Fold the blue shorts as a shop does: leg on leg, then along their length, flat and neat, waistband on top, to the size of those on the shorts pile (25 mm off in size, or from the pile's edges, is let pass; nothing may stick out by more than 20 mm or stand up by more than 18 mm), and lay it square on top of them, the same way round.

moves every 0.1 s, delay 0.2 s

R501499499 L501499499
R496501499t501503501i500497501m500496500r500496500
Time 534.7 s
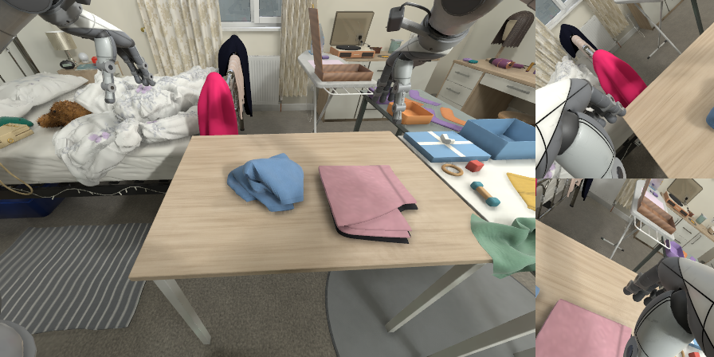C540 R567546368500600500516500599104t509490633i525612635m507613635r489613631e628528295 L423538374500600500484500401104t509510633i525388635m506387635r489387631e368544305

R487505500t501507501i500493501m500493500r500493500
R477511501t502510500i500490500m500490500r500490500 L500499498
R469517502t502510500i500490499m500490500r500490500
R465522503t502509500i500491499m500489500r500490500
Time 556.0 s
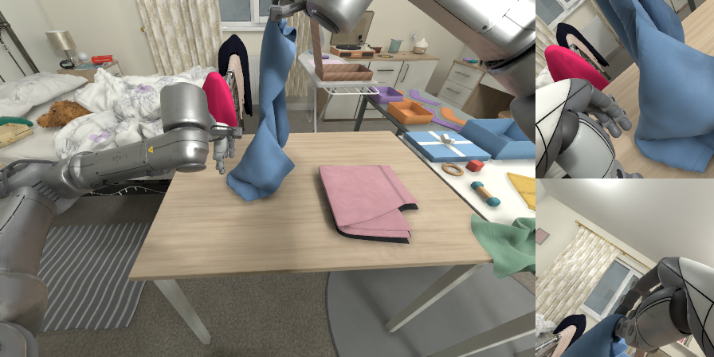C540 R507506402478557579484418555000t519551632i524567634m505556638r489557632e599524314 L472587370500600508493508401053t513484634i525414635m506414635r489414631e389572323

Rt503528484 L514526500500495500500
Rt503528484 L508514500
Rt503528484 L504505499
Rt503528484
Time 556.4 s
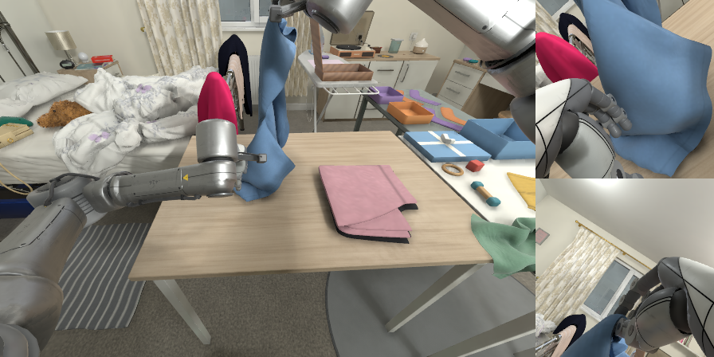C540 R507506402478557579484418555000t519551632i524567634m505556638r489557632e599524314 L480602370499600508501508400053t513484634i525414635m506414635r489414631e398582326

Rt503528484
Rt503528484
Rt503528484
Rt503528484 L500498499
Rt503528484 L500497499
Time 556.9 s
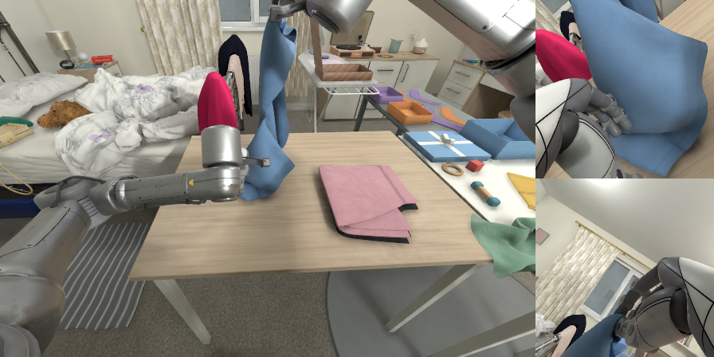C540 R507506402478557579484418555000t519551632i524567634m505556638r489557632e599524314 L481604370500600509501509400053t513484634i525414635m506414635r489414631e399583326

Rt503528484
Rt503528484
Rt503528484
Rt503528484
Rt503528484
Rt503528484 L502502499
Rt503528484 L504513500500501500500
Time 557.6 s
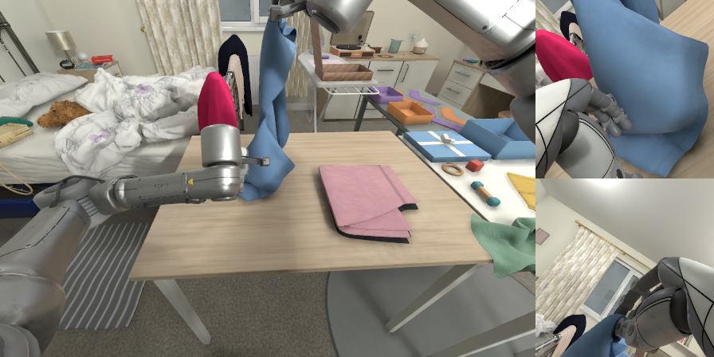C540 R507506402478557579484418555000t519551632i524567634m505556638r489557632e599524314 L481603370500600509501509400053t513484634i525414635m506414635r489414631e398583326

Rt503528484 L506524502500502500500
Rt503528484 L507529503500502500500e501513495
Rt503528484 L506527503500502500500
Rt503528484 L504520501
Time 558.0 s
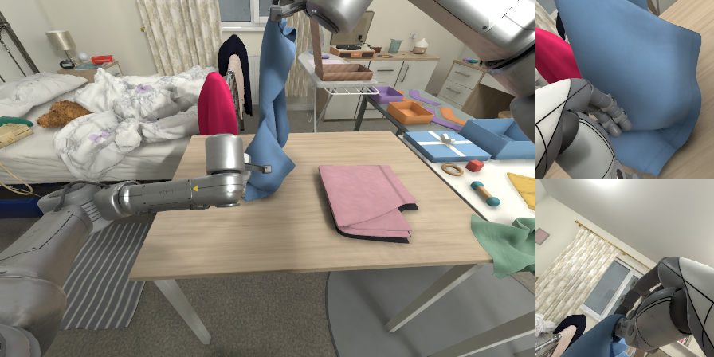C540 R507506402478557579484418555000t519551632i524567634m505556638r489557632e599524314 L483610371500600508500508400053t513484634i525414635m506414635r489414631e399586325

Rt503528484 L501514499
Rt503528484 L500509498
Rt503528484 L500505499
Rt503528484
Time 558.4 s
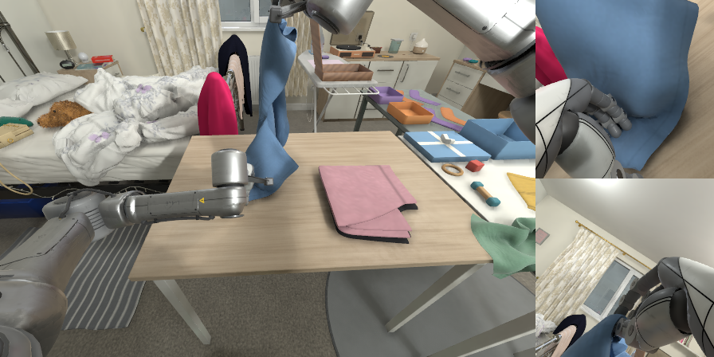C540 R507506402478557579484418555000t519551632i524567634m505556638r489557632e599524314 L484619372500600508498508400053t513484634i525414635m506414635r489414631e399590323

Rt503528484
Rt503528484
Rt503528484
Rt503528484
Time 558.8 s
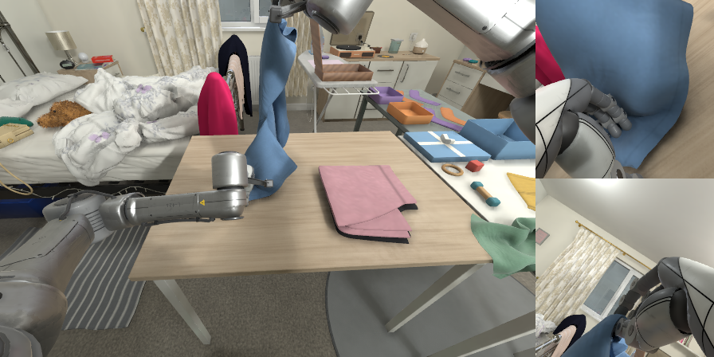C540 R507506402478557579484418555000t519551632i524567634m505556638r489557632e599524314 L484620372500600508498508400053t513484634i525414635m506414635r489414631e399591323

Rt503528484
Rt503528484
Rt503528484
Rt503528484
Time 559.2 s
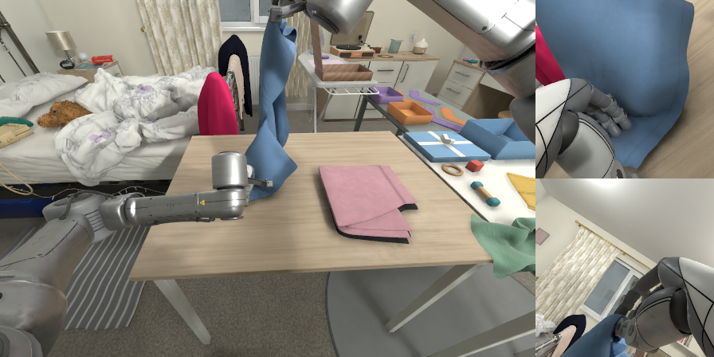C540 R507506402478557579484418555000t519551632i524567634m505556638r489557632e599524314 L484620372500600508498508400053t513484634i525414635m506414635r489414631e399591323

Rt503528484 Lt500501501
Rt503528484
Rt503528484
Rt503528484
Rt503528484 Lt500499500i500502500m500502500r500502500
Rt503528484 L501501499t501495500i500505500m500505500r500505500
Rt503528484 Lm500505500r500505500
Rt503528484 Lt501494500i500505500m500505500r500505500
Rt503528484 Lt501495499i500505500m500505500r500505500
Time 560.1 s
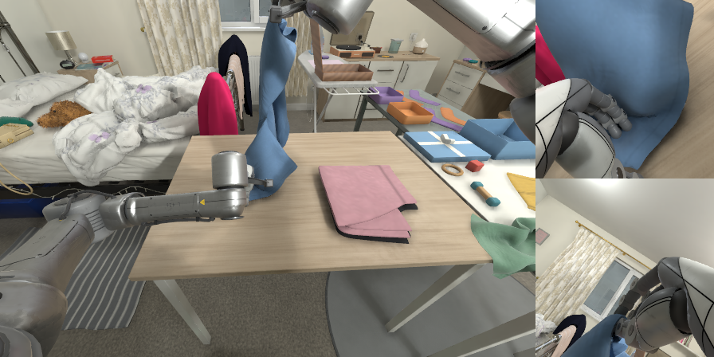C540 R507506402478557579484418555000t519551632i524567634m505556638r489557632e599524314 L484620372500600508498508400051t513483635i525416635m506416635r489416631e399591323

Rt503528484 L500502500501500500500t501494499i500505500m500505500r500505500
Rt503528484 Lt501495500i500505500m500505500r500505500
Rt503528484 Li500505500m500505500r500505500
Rt503528484 Lt501496500i500505500m500505500r500505500
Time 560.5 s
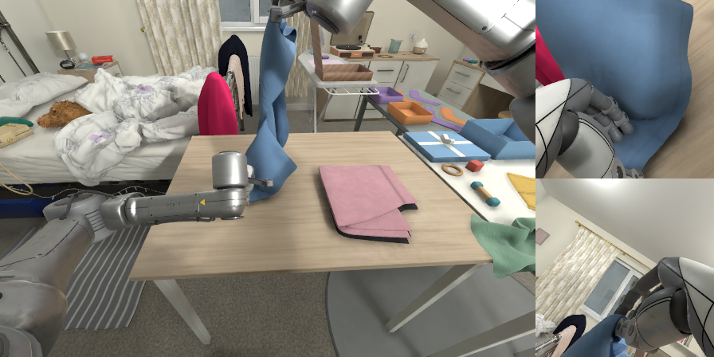C540 R507506402478557579484418555000t519551632i524567634m505556638r489557632e599524314 L484620372500600508498508400040t514479634i525422635m506423635r489423631e399591323

Rt503528484 L500502499t501494500i500505500m500505500r500505500
Rt503528484 Li500505500m500505500r500505500
Rt503528484 Lt501494500i500505500m500505500r500505500
Rt503528484 Lt501493500i500505500m500505500r500505500
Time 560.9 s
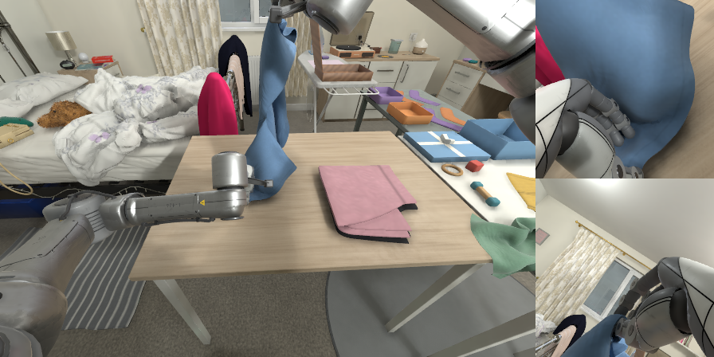C540 R507506402478557579484418555000t519551632i524567634m505556638r489557632e599524314 L484620372500600509498509400032t514477634i525428636m506429635r489429631e399591323

Rt503528484 Lt501493500i500506500m500505500r500505500
Rt503528484 L500503499t501493500i500506500m500506500r500505500
Rt503528484 Lt501493500i500506500m500506500r500505500
Rt503528484 Lt501493500i500506500m500506500r500505500
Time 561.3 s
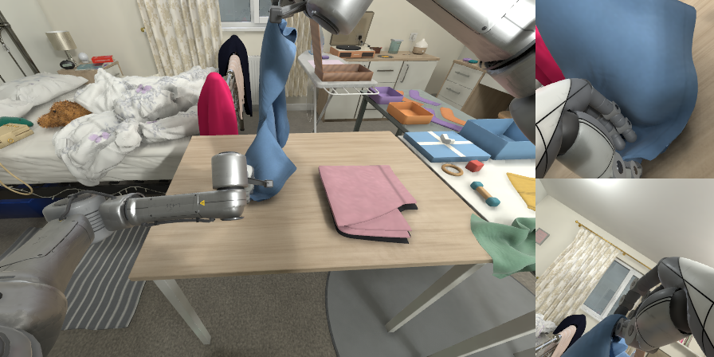C540 R507506402478557579484418555000t519551632i524567634m505556638r489557632e599524314 L484620372500600509498509400020t515470635i525434636m506434636r489435631e399591323

Rt503528484 Lt501493500i500507500m500506500r500505500
Rt503528484 Lt501493499i500507499m500506499r500505500
Rt503528484 Lt501493499i500508498m500504499r500505500
Rt503528484 L501504498t501492499m500501499r500506500
